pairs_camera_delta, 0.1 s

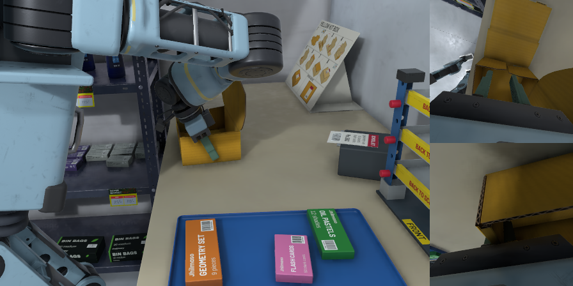R -4 28 1013, 46 79 40, -16 -38 91, 10. L -63 -136 1182, 4 91 40, 98 -11 14, 38. Base. Camera 454, -5 -92 -40

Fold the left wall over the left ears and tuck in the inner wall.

R: position x=-2 y=+2 z=+2 rotation rx=+0.8 ry=-1.1 rz=+0.5 grip=-3 | L: position x=-9 y=-4 z=-3 rotation rx=-0.2 ry=-0.1 rz=+0.2
